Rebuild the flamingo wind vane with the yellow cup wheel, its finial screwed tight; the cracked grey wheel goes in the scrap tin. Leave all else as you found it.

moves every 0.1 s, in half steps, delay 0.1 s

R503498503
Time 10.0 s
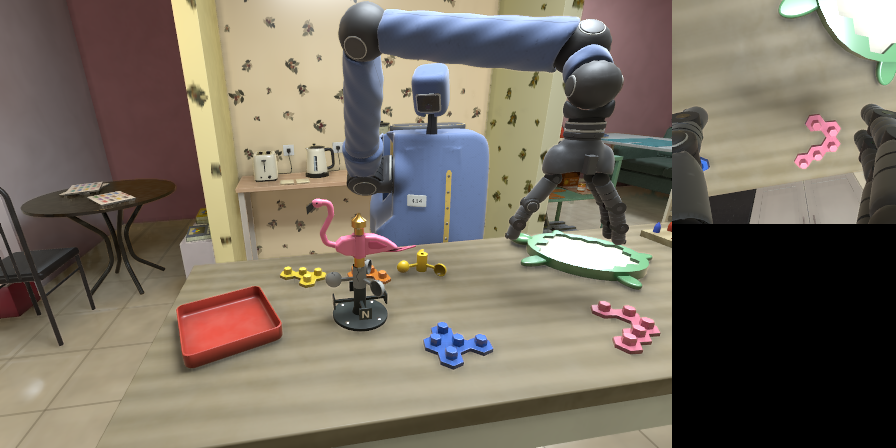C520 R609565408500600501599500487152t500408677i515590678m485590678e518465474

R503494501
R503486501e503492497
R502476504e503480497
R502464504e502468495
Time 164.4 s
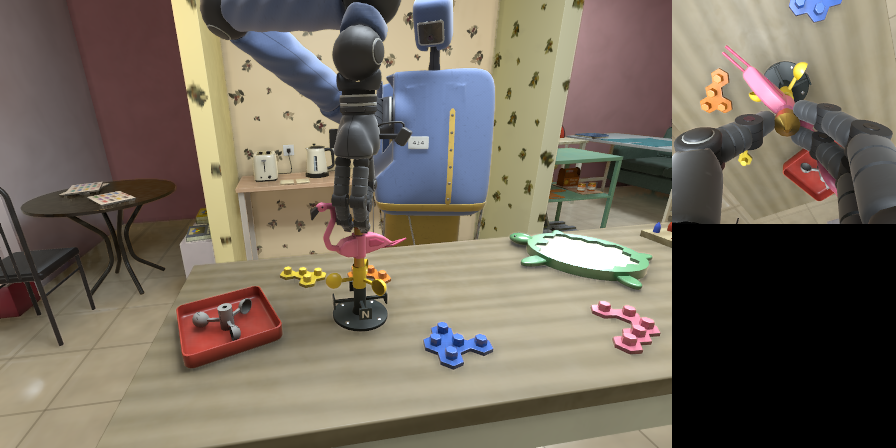C520 R510550396500600501465501406015t500481677i515519678m485518678e441449480

Rt500499500i500501500m500501500
Rt500498500i500502500m500502500e503492503
Rt500497500i500503500m500503500
R503498503t500497500i500504500m500504500
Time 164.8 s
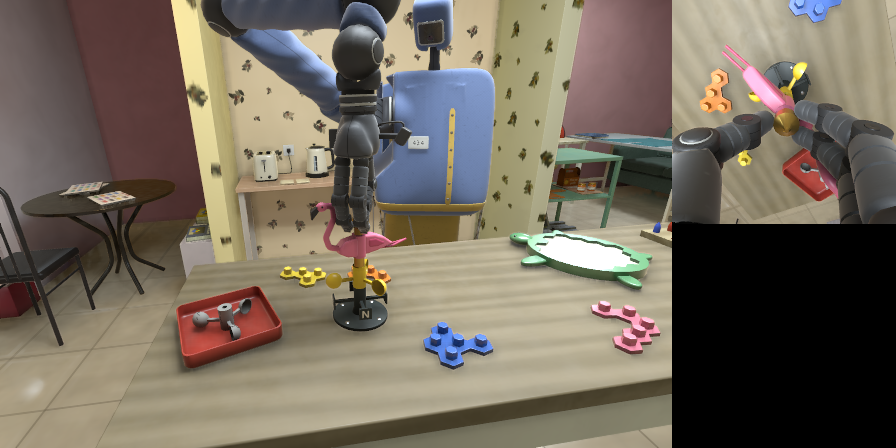C520 R510550396500600501466501406020t500478677i515520678m485520678e442448481

R503498503500496500500t500496500i500505500m500505500
R502498504500466500500i500503500
R502496504500430500500m500502500e504490505
R502496504500406500500
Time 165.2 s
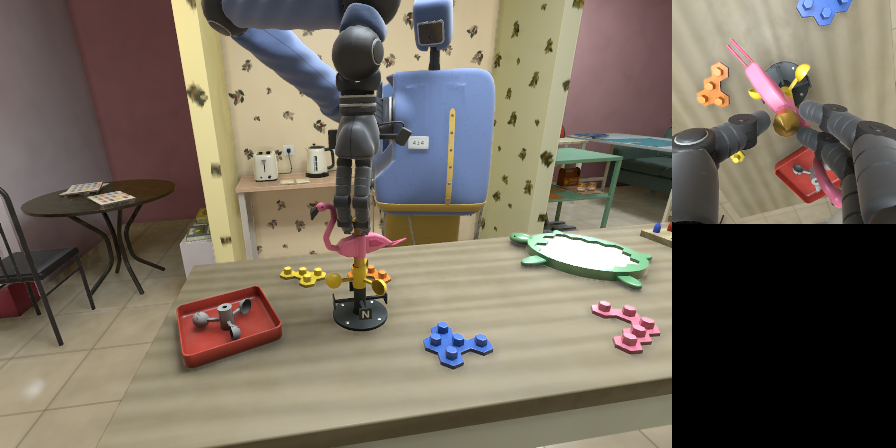C520 R509551396500600501481501402028t500474677i515525678m485525678e442447481

R501496502500400500500e511482504
R501498502498400501500
R502496499498400501500e513480505
R500496500501400502500
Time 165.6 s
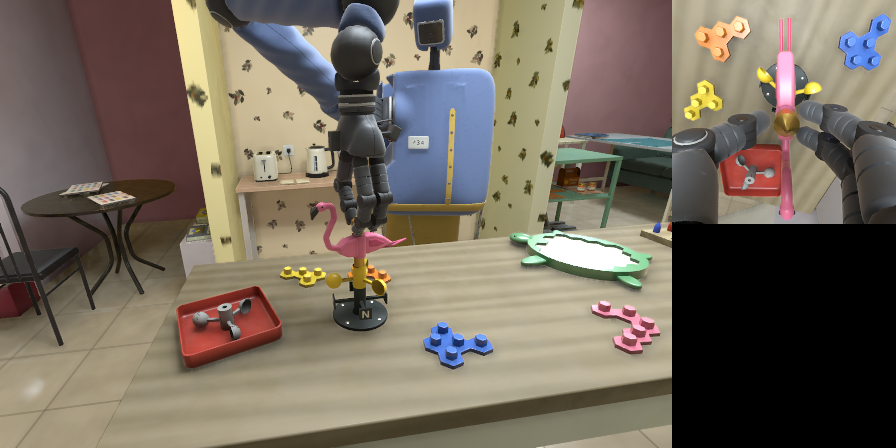C520 R509550396500600500551500414029t500474677i515525678m485525678e444443483

R502496499501400502500e516480502
R502498499500400500500
R503498501500400500500e513480505
R501498502500400500500
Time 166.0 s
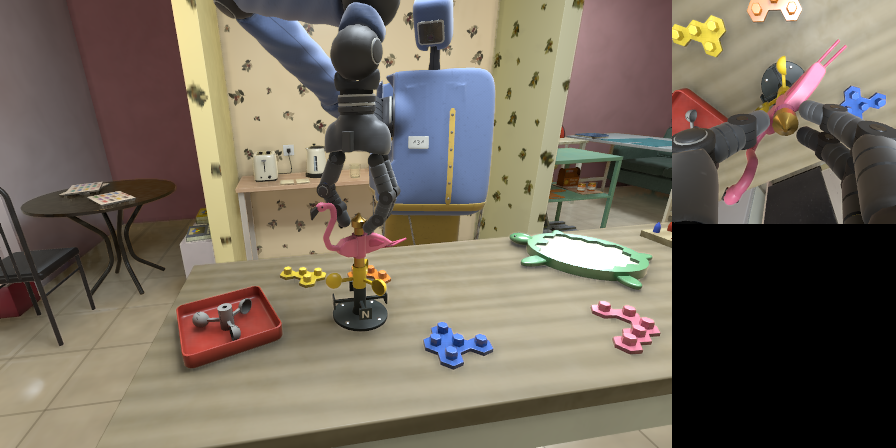C520 R509551396500600500598500478029t500473677i515525678m485525678e448437484

R504494500498400501500e520478504
R504496500498400501500
R504496500501400502500e521478504
R504496500501398502500
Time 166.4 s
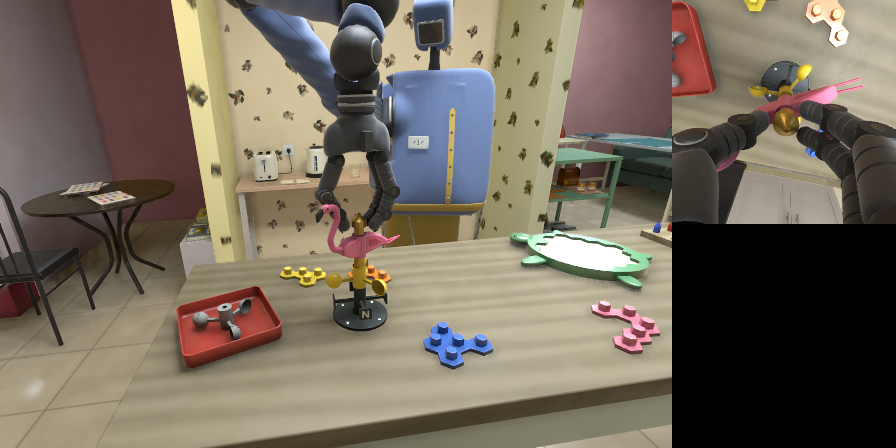C520 R509550395500600500591500541029t500473677i515525678m485525678e451433486

R504498500500398500500e524476505
R505498502500396500500
R505496502498396501500
R505496502498396501500e527476506
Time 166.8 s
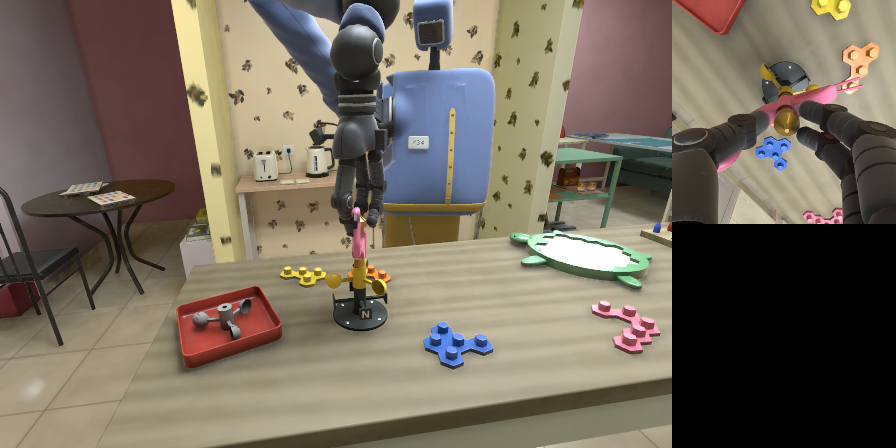C520 R509550395500600500539500592029t500473677i515525678m485525678e456427487

R505496502500396500500
R506496504500394500500
R505496502498394501500e530476504
R503496503498396501500
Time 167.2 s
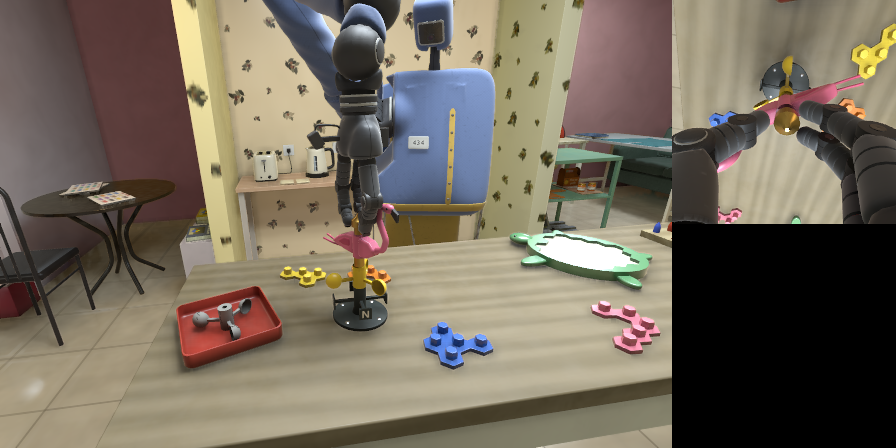C520 R510550395500600500464500593029t500473677i515525678m485525678e462421489

R504496505501398502500
R504496505501400502500e518490501
R504498505500400500500e504500498
R502498504500400500500e497506497
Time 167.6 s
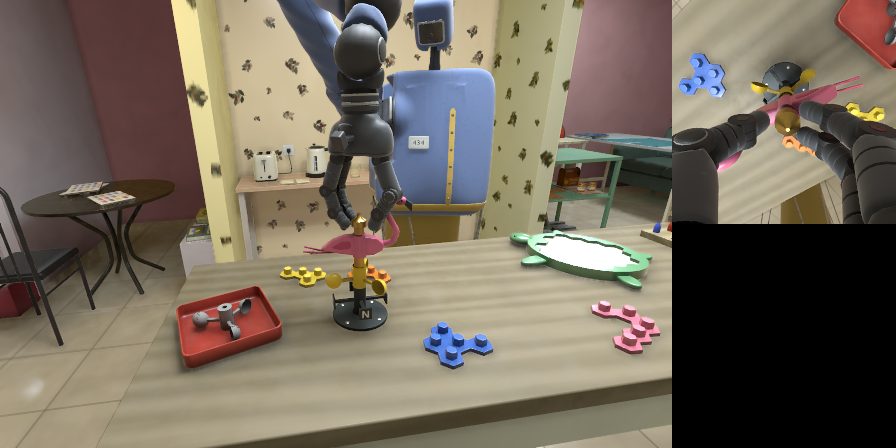C520 R510550396500600500411500545029t500473677i515525678m485525678e468416491

R502498504500400500500e496504495
R502496505500400500500e498504495
R502496505500400500500e498504495
R502498505501400502500e498506495
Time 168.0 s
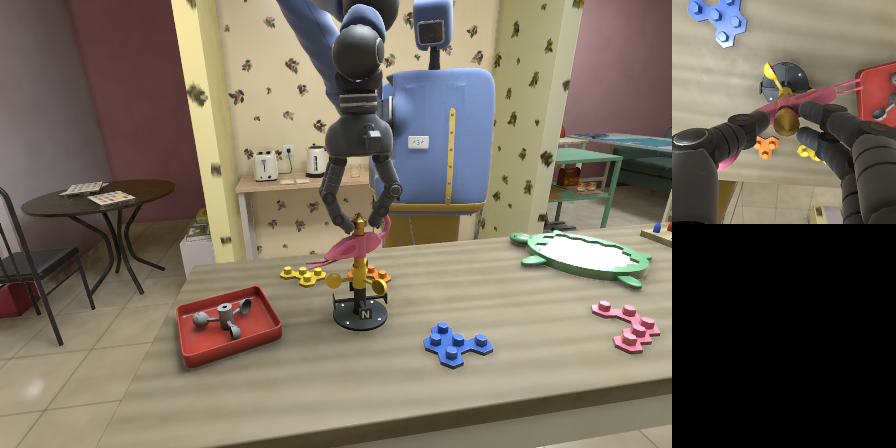C520 R510550396501600500406501465029t500473677i515525678m485525678e468416491

R502498504499408503500t500505500i500496500m500495500e498508495
R503498503500440500500t500506500i500495500m500494500e490512493
R503496503500476500500t500506500i500495500m500494500e485516491
Rt500506500i500495500m500494500
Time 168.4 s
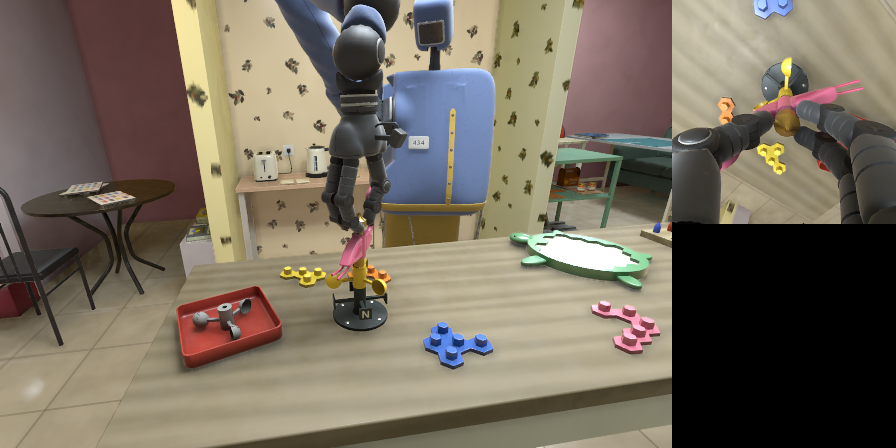C520 R510550396500600500431500428020t500478677i515521678m485521679e466417491

Rt500501499i500495500m500499499
Rt500511495i500493497m500491496
Rt500521490i500485494m500483493
R503498503500508500500t500522490i500485493m500482493e490514492
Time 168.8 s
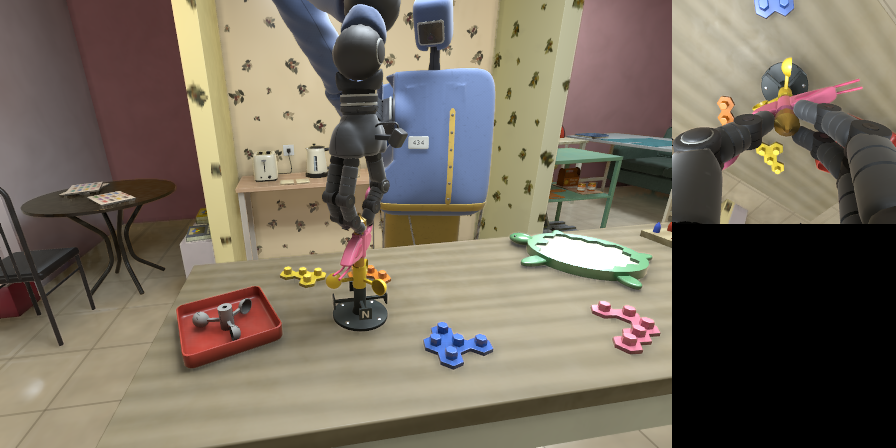C520 R510550396500600500431500428017t500480676i515519678m485519678e466417491

R504496500500546500500t500520491i500486494m500484494e444556477
R504496500500588500500t500519492e402606459
R502496499499606498500t500521491i500484494m500482493e403618456
R502496499499604498500t500525488i500481492m500479491
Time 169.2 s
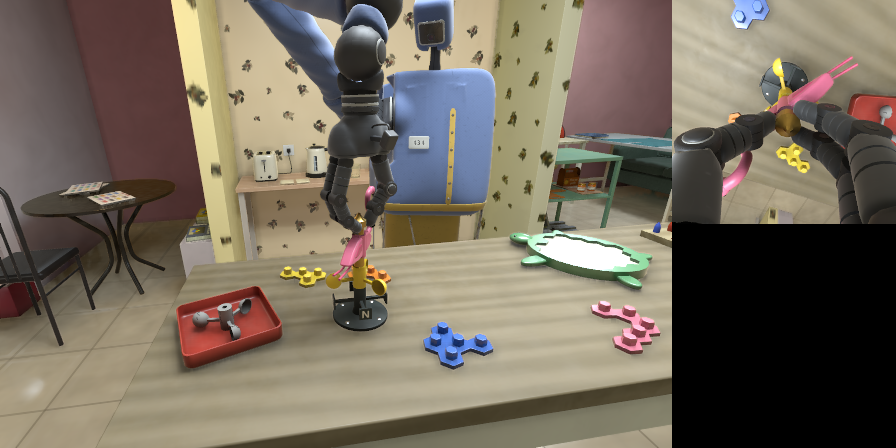C520 R510551396500600500408500462015t500481676i515518677m485519678e455428487

R504496500500572500500t500527487i500480492m500478491
R505496502501534502500
Ri500481492m500479491
Rt500521490i500485494m500483493
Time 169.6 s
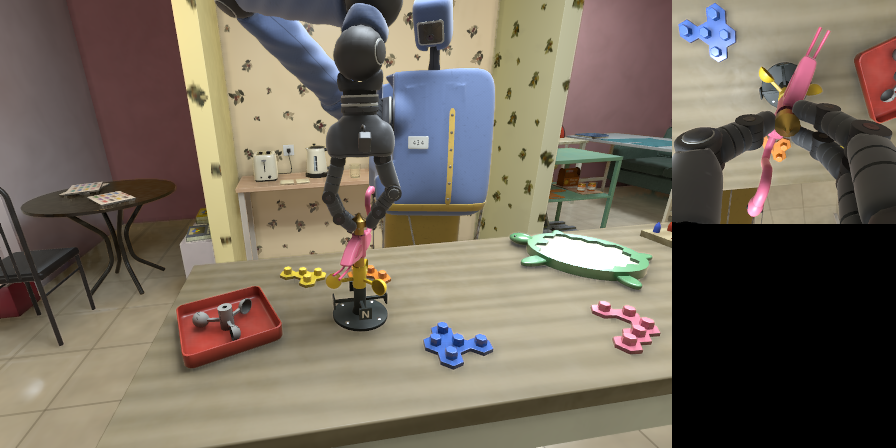C520 R510551396500600500400500504014t500481676i515518677m485518678e448438484

Rt500523489i500483493m500481493
R502496504500528500500t500527487i500480492m500479491
R503496501499568498500m500478491
R503496501499594498500
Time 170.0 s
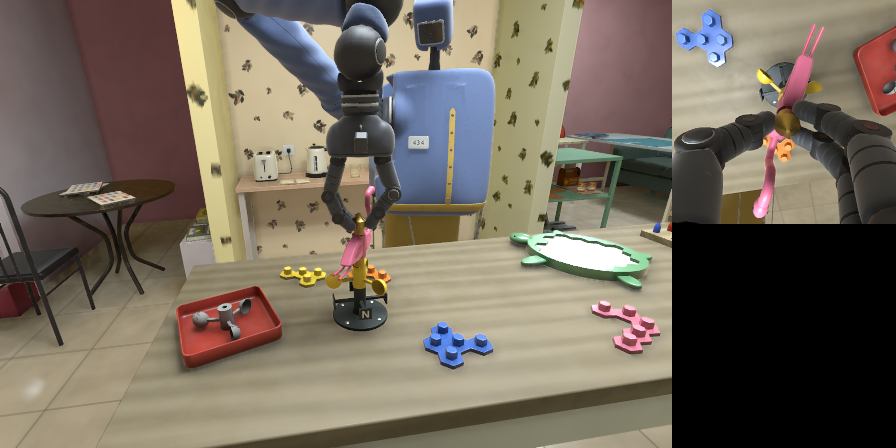C520 R510551396500600500401500517014t500481676i515518677m485519678e448438483

R503496501500600500500
R503496501500592500500e491522489
R503496501500556500500
R504496505500522500500
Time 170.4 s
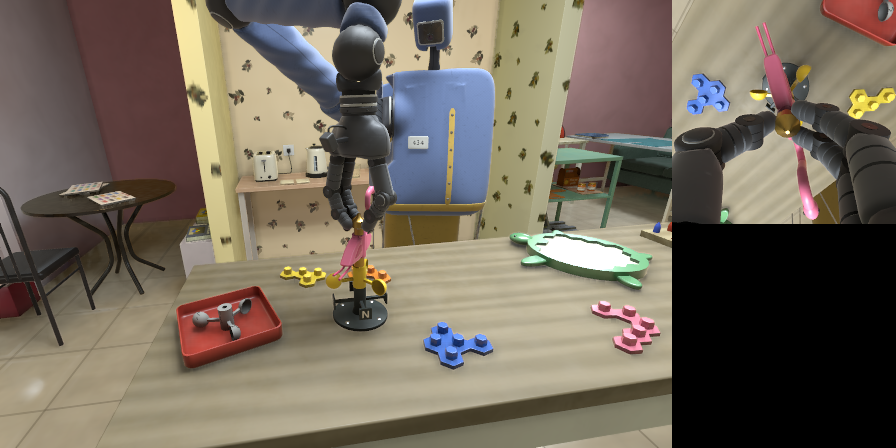C520 R510551395500600500434500575014t500481676i515516677m485520678e445443482

Ri500484493m500476490
hold
R504496505500512500500
R504496505500548500500
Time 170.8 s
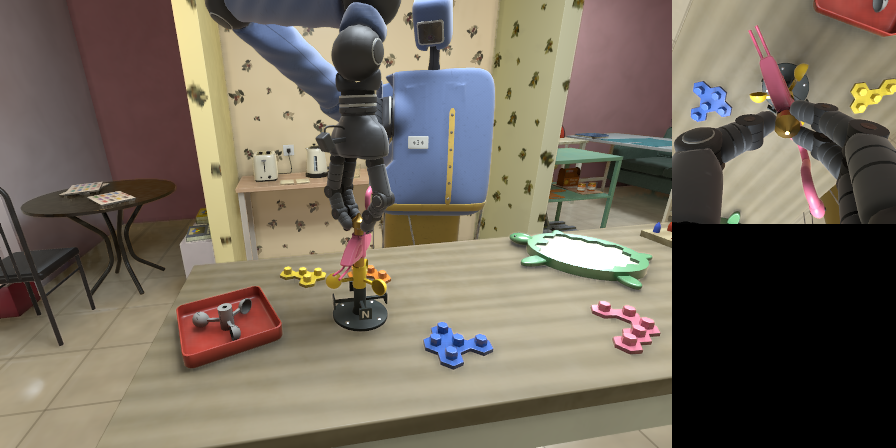C520 R510551395500600500435500576013t500481676i515515677m485520678e445444482

R504496505500580500500
R506496504500568500500
Ri500489495m500473489
R511494506498510501500
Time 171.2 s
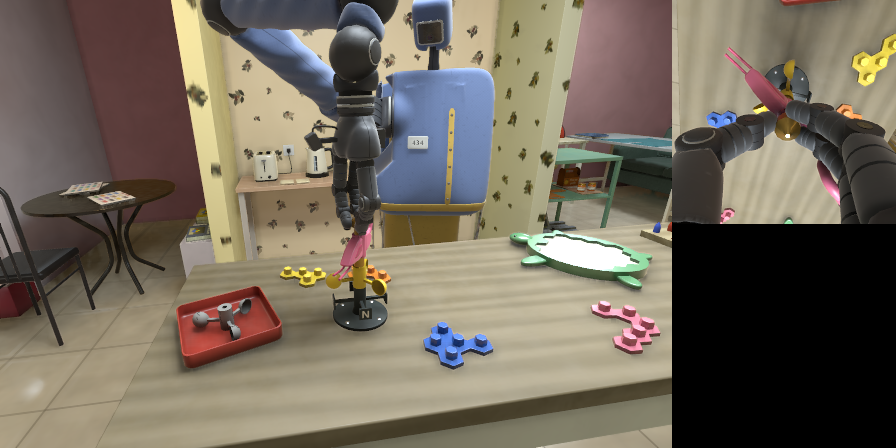C520 R509551394500600500470500595012t500482676i515511676m485522678e443447481

Ri500492496m500472489
hold
Rt500523489i500493496m500476491e504498498
R510494507t500510496i500497498m500489497
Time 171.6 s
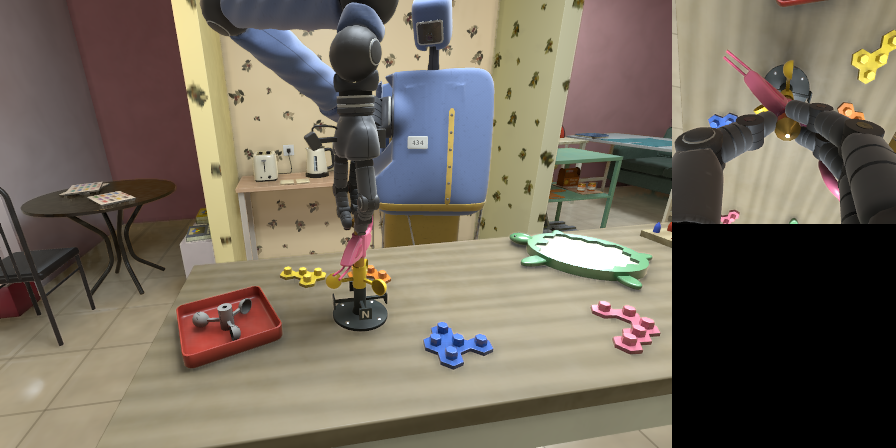C520 R509551394500600500472500596012t500482676i515510676m485522678e443447481

R509494505t500499500i500501500m500500501e508490503
Rt500498500i500502500m500502500e511484504
R509494505500500500500t500497500i500503500m500502500e511482504
Rt500497500i500505500m500503500e507490501
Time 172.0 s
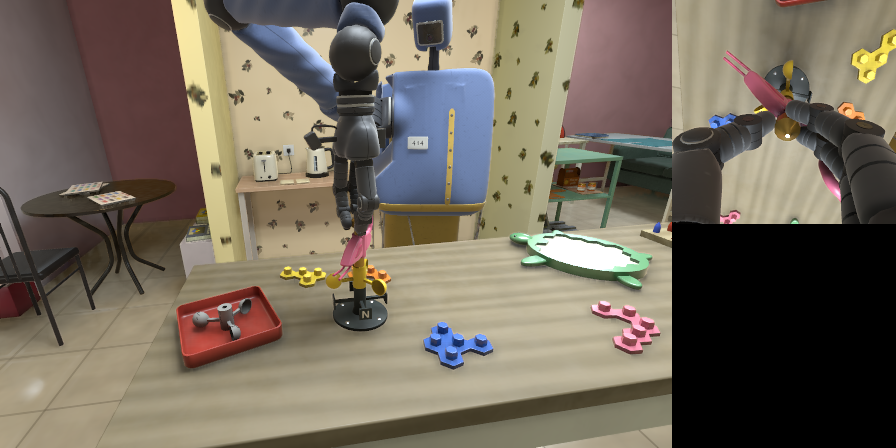C520 R509551394500600500472500596015t500479676i515511676m485524679e444444482

Rt500490500i500518501m500509499
R507480506i500522501m500510499
R507462506i500523502m500505499
R503438503i500510501m500499500e524454520
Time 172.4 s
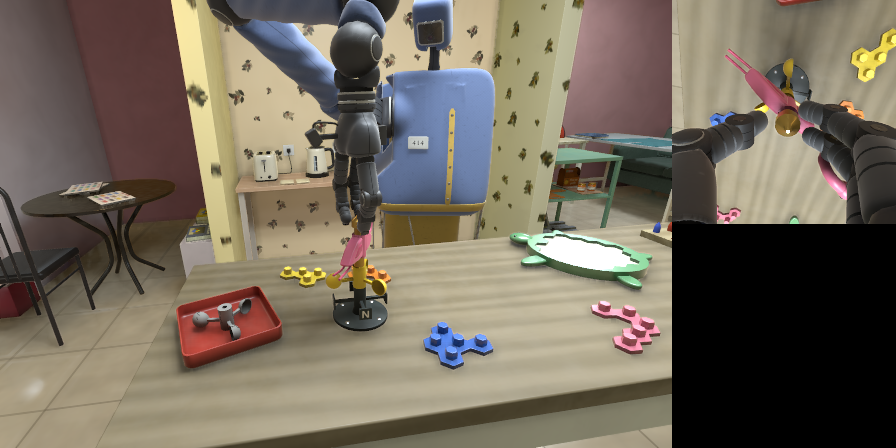C520 R509548395500600500472500596037t500470676i515528677m485533678e445442483

R501420502i500500501e535436528
R503406501i500496500m500497500e532444527
R503408503i500496500e527458521
R503422501e529458520
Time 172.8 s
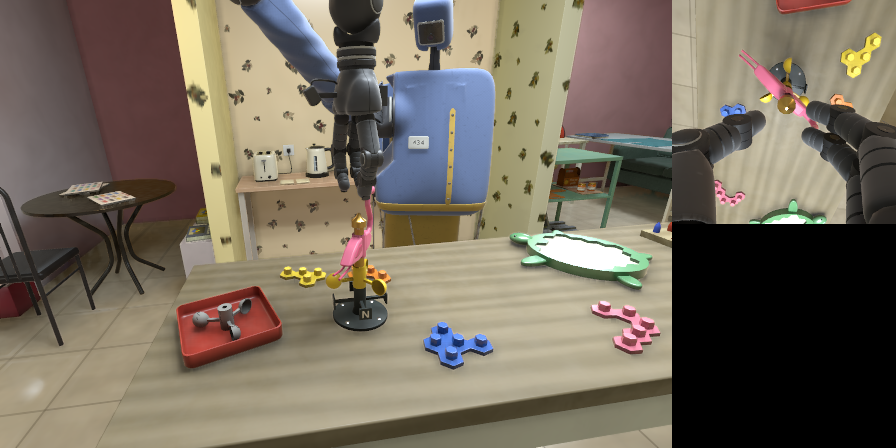C520 R509532395501600500472500596039t500469676i515531678m485530678e451431488

R503440501e536454521
R503464503e528468514
hold
hold
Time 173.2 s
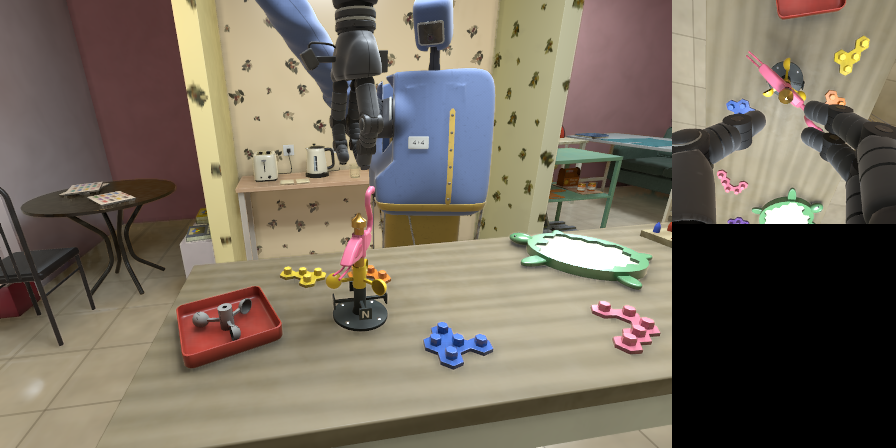C520 R509521395500600500472500596038t500469676i515530678m485530678e457422493

hold
R503498501
hold
hold
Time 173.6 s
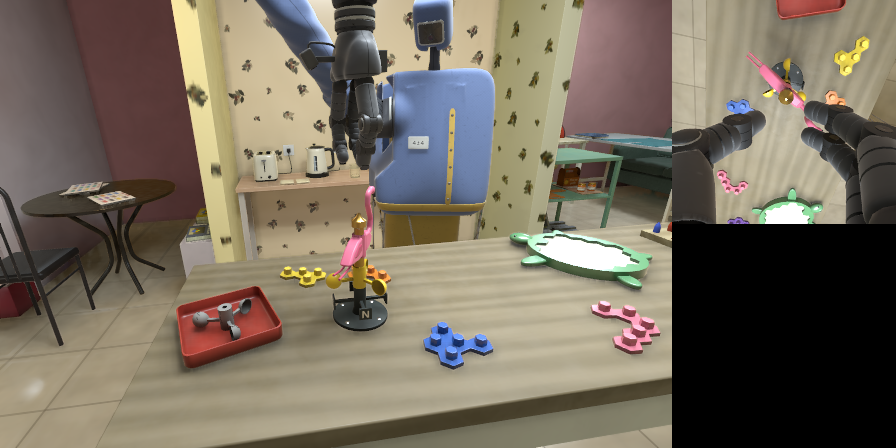C520 R509522395500600500472500596038t500469676i515530678m485530678e457421493

R506496504
hold
hold
hold
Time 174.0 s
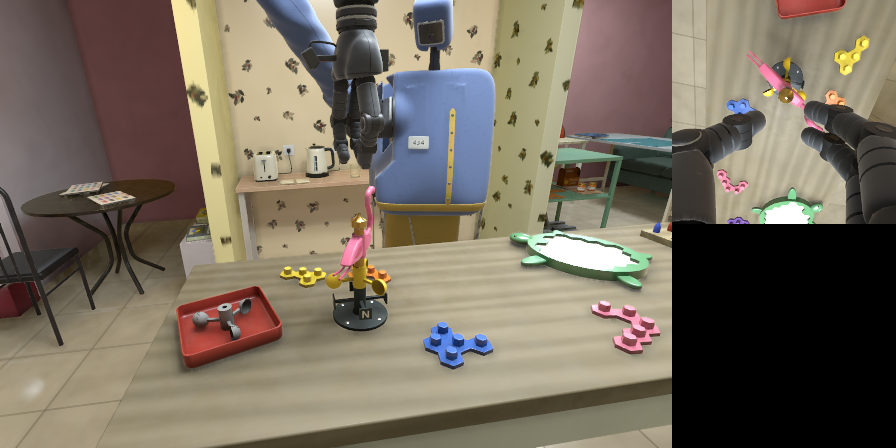C520 R509522395500600500472500596038t500469676i515530678m485530678e457421493

hold
hold
hold
hold
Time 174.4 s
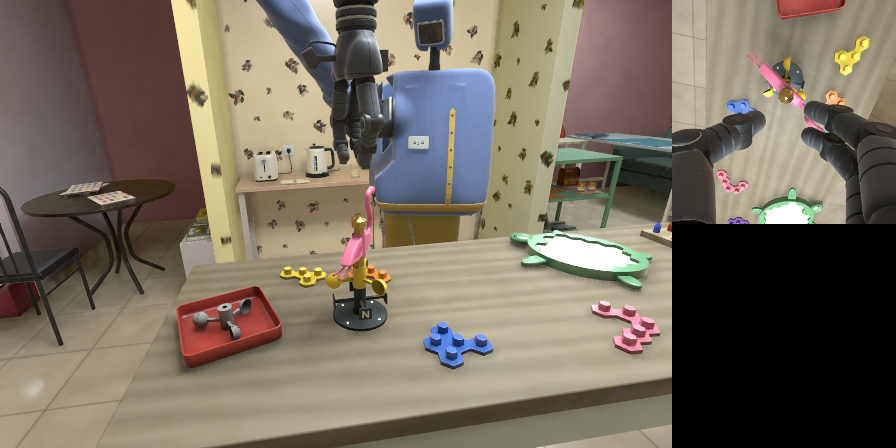C520 R509522395500600500472500596038t500469676i515530678m485530678e457421493

hold
hold
hold
hold
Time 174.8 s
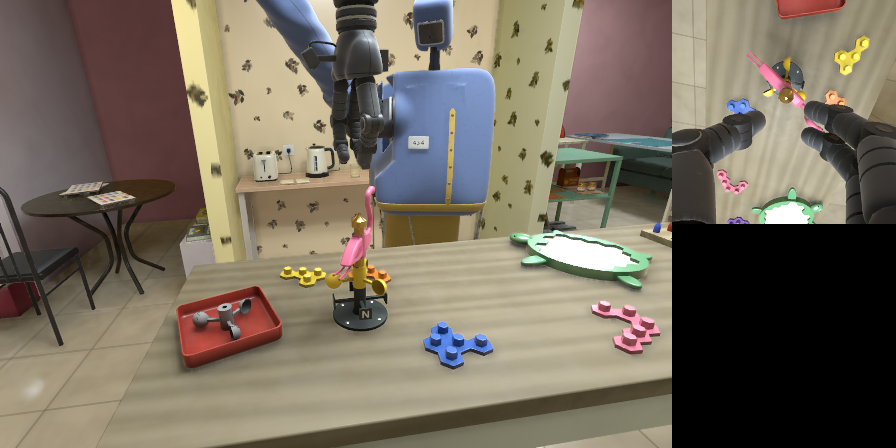C520 R509522395500600500472500596038t500469676i515530678m485530678e457421493

done
